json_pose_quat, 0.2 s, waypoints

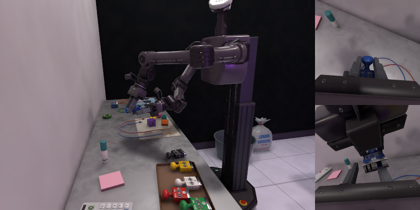R 596 196 139, 94 33 -8, 31 -92 -23, 45. L 636 189 154, 52 19 -83, 34 -94 0, 28. Camera 651 1121 435, -17 -95 -27, -98 18 -3
{"right": {"position": [0.596, 0.196, 0.139], "rotation": [0.192, -0.735, -0.038, -0.649], "gripper": 0.045}, "left": {"position": [0.636, 0.189, 0.154], "rotation": [0.052, -0.942, -0.165, -0.286], "gripper": 0.028}}

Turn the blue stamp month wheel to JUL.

{"right": {"position": [0.603, 0.199, 0.140], "rotation": [0.193, -0.733, -0.040, -0.651]}, "left": {"position": [0.635, 0.189, 0.152], "rotation": [0.053, -0.942, -0.165, -0.287], "gripper": 0.000}}
